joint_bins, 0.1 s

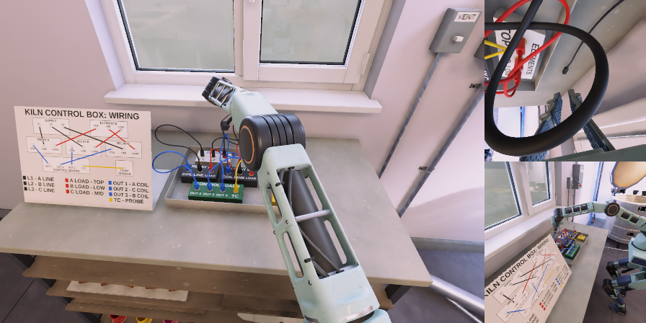R joints -21 61 7 43 -55 72 -87, 779 107 120, 45 -58 -68, 80 61 0, 17. Torso joints 241. Base. Camera 6 142 588, 77 6 -63, 8 -100 0

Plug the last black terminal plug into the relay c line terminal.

128 135 127 124 128 126 130 31 128 128 128 128
